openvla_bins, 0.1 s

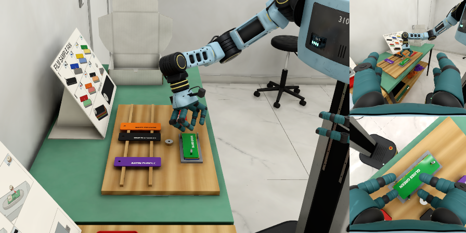R 61 43 1258, 30 94 14, -64 31 -70, 38, tips 19 -27 112, 19 27 112, -19 27 112, -19 -27 112. L 366 1 859, -63 -33 70, 77 -22 60, 112, tips 19 66 131, 19 -66 131, -19 -66 131, -19 66 131. Base. Camera 719, 3 -87 -48

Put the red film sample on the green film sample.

127 123 137 129 100 120 89 128 128 128 128 128 128 128 128 128 128 128 128 128 128 128 128 128 128 255 128 128 128 128 128 128 128 128 128 128 128 128 128 128 128
